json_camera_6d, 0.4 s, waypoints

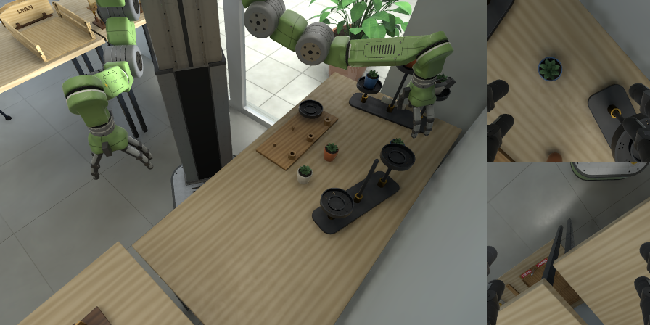R -342 9 877, 2 62 79, 97 -19 13, 126, tips 18 -74 147, 18 74 147, -18 74 147, -18 -74 147. L 544 -141 997, 22 60 77, 5 78 -62, 110, tips 18 63 147, 18 -63 146, -18 -63 147, -18 63 147. Base. Camera 930, -2 -62 -79
{"right": {"position": [-0.342, 0.009, 0.877], "rotation": [-0.226, -0.763, 0.606, 0.974, -0.189, 0.125], "gripper": 0.126, "thumb": [0.018, -0.074, 0.147], "index": [0.018, 0.074, 0.147], "middle": [-0.018, 0.074, 0.147], "ring": [-0.018, -0.074, 0.147]}, "left": {"position": [0.544, -0.141, 0.997], "rotation": [0.974, -0.174, -0.148, 0.046, 0.784, -0.618], "gripper": 0.110, "thumb": [0.018, 0.063, 0.147], "index": [0.018, -0.063, 0.146], "middle": [-0.018, -0.063, 0.147], "ring": [-0.018, 0.063, 0.147]}, "base": [0.000, 0.000, 0.000]}

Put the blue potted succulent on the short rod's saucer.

{"right": {"position": [-0.345, 0.010, 0.877], "rotation": [-0.226, -0.763, 0.606, 0.974, -0.190, 0.124], "gripper": 0.126, "thumb": [0.018, -0.074, 0.147], "index": [0.018, 0.074, 0.147], "middle": [-0.018, 0.074, 0.147], "ring": [-0.018, -0.074, 0.147]}, "left": {"position": [0.542, -0.141, 0.995], "rotation": [0.973, -0.174, -0.150, 0.045, 0.785, -0.617], "gripper": 0.110, "thumb": [0.018, 0.063, 0.147], "index": [0.018, -0.064, 0.147], "middle": [-0.018, -0.063, 0.147], "ring": [-0.018, 0.064, 0.147]}, "base": [-0.029, 0.035, -0.002]}
